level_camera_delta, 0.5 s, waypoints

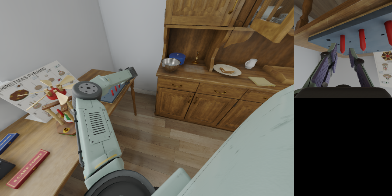R -237 501 736, -53 67 52, -70 0 -71, 27. Base. Head -35 43. Camera 597, 0 68 73, 100 0 0

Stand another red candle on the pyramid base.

R472532529500500499500 B500500500
